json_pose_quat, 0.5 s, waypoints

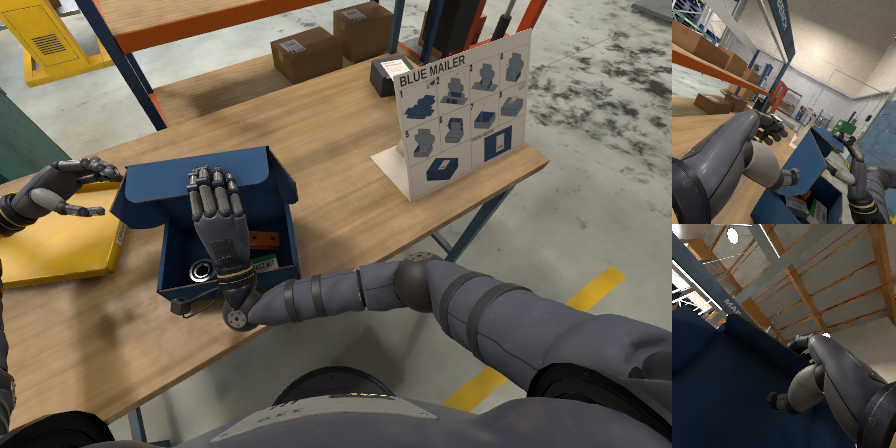R 470 186 1028, 99 16 5, -5 -1 100, 63, tips 15 13 124, 21 91 123, 5 91 123, -12 87 121, -28 85 109. L 489 383 1018, -19 -97 -18, -90 24 -36, 54, tips 15 -12 124, 21 -81 126, 4 -82 125, -12 -82 122, -28 -84 109. Base. Head -5 57. Camera 119 -6 1428, 54 -5 -84, -9 -100 0
{"right": {"position": [0.470, 0.186, 1.028], "rotation": [0.472, 0.446, 0.524, 0.551], "gripper": 0.063, "thumb": [0.015, 0.013, 0.124], "index": [0.021, 0.091, 0.123], "middle": [0.005, 0.091, 0.123], "ring": [-0.012, 0.087, 0.121], "little": [-0.028, 0.085, 0.109]}, "left": {"position": [0.489, 0.383, 1.018], "rotation": [0.408, 0.370, -0.674, 0.492], "gripper": 0.054, "thumb": [0.015, -0.012, 0.124], "index": [0.021, -0.081, 0.126], "middle": [0.004, -0.082, 0.125], "ring": [-0.012, -0.082, 0.122], "little": [-0.028, -0.084, 0.109]}, "base": [0.000, 0.000, 0.000], "head": [-0.087, 0.997]}

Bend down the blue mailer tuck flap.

{"right": {"position": [0.428, 0.181, 1.076], "rotation": [0.473, 0.445, 0.521, 0.555], "gripper": 0.054, "index": [0.021, 0.081, 0.125], "middle": [0.004, 0.082, 0.125], "ring": [-0.012, 0.082, 0.121], "little": [-0.028, 0.084, 0.110]}, "left": {"position": [0.490, 0.383, 1.017], "ring": [-0.012, -0.083, 0.122]}}
